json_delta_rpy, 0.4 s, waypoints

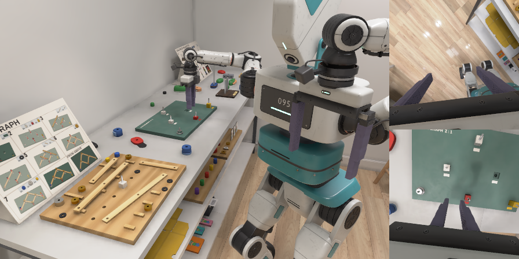R 86 -625 897, 0 -1 -100, -86 -51 1, 32. L 349 269 1107, 0 0 -100, 0 -100 0, 128. Base. Camera 884 574 1442, -51 -75 -43, -82 57 -2

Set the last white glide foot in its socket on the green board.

{"right": {"position": {"x": 122.6, "y": 76.4, "z": 1.5}, "rotation": {"roll": 0.4, "pitch": -0.1, "yaw": -1.0}}, "left": {"position": {"x": 0.0, "y": -0.1, "z": 0.0}}}
